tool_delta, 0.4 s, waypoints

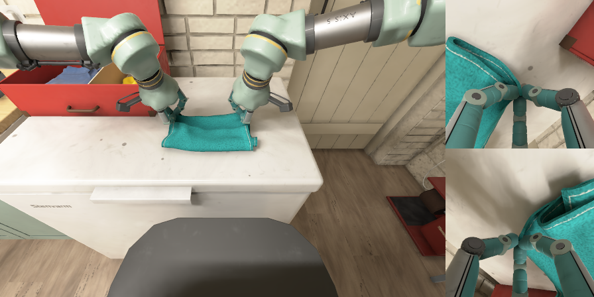R 61 345 443, -7 92 38, -87 13 -47, 1, tips 0 -10 144, 5 4 142, -7 5 143. L -144 345 443, 6 92 39, -87 -14 47, 3, tips 0 11 143, 8 -5 142, -8 -5 142. Base. Head 0 48. Camera 400, 0 75 66, 100 0 0

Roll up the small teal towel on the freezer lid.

R511507487507488500515t500520488i479487483m524486481 L511493488493489500508t500481488i477513482m523513482
